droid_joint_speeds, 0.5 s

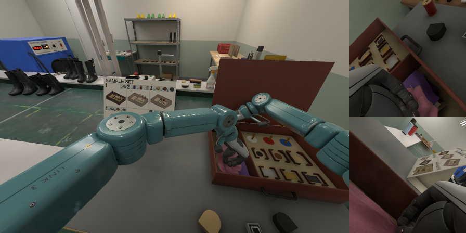R joints 83 39 -77 52 124 -71 -77, 600 -240 60, 3 16 -99, 17 97 16, 0, tips 15 41 123, 22 55 125, 4 54 125. L joints 93 -19 -94 54 100 -61 -30, 423 -213 60, 3 16 -99, 16 97 16, 0, tips 16 -42 123, 22 -55 125, 4 -52 123. Torso joints 292. Base. Head 0 37. Camera 161 0 490, 80 0 -60, 0 -100 0

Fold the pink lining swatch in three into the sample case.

[-0.06, -0.01, 0.05, -0.04, 0.06, 0.01, -0.07, 1.00, 0.000, 0.000, 0.000, 0.000, 0.000, 0.000, 0.000, 0.000, 0.000, -0.02, -0.02, 0.02, -0.03, -0.07, -0.06, 0.01, 1.00, 0.000, 0.000, 0.000, 0.000, 0.000, 0.000, 0.000, 0.000, 0.000, 0.001, 0.000, 0.000, 0.000, 0.00, 0.00]
